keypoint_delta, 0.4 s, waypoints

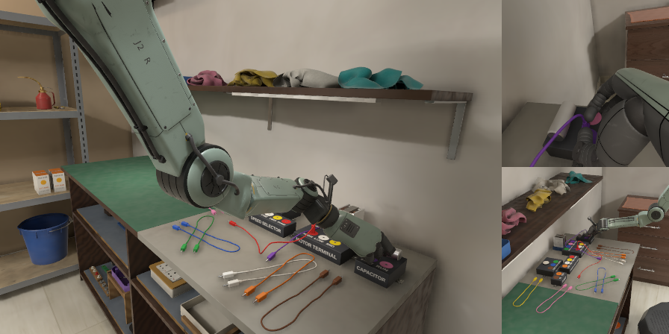R 340 404 730, 52 72 45, 63 3 -77, 3, tips 22 41 127, 25 72 130, 8 54 76, -13 51 68. Base. Camera 468, 1 25 97, 100 -3 0

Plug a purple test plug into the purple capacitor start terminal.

R501491500504498497498498504t500499501m500498509r500498507 B500500500
